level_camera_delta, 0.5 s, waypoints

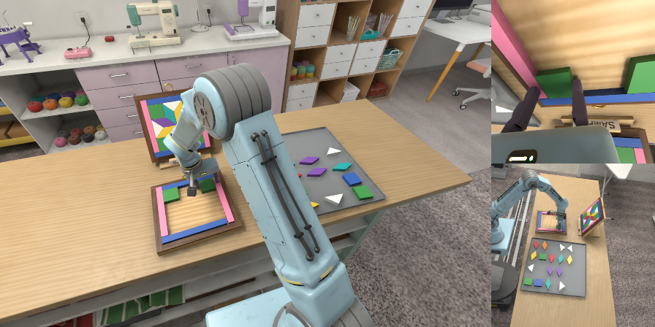R -156 603 502, 10 99 3, -93 10 -34, 54. Base. Head -17 45. Camera 1506, 0 71 71, 100 0 0

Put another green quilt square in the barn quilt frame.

R503482499500500500500 B500500500
